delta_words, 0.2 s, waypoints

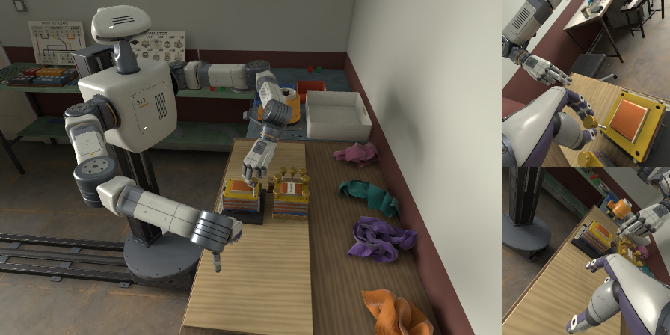R -88 665 514, 0 100 1, 11 -1 99, 96, tips 15 -10 123, 24 103 125, 6 105 125, -10 40 66, -21 39 60. L 1 631 757, 1 100 -2, 59 1 81, 18, tips 15 -30 124, 25 -63 125, 7 -62 125, -10 -43 56, -22 -41 51. Base. Camera 807, -1 61 79, 100 2 0

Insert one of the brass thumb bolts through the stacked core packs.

R right 0t500500500i500502500m500500500r500500500l500500500 L down 6 close 15t502480494i498510497m499509496r500500500l501501501 B500500500
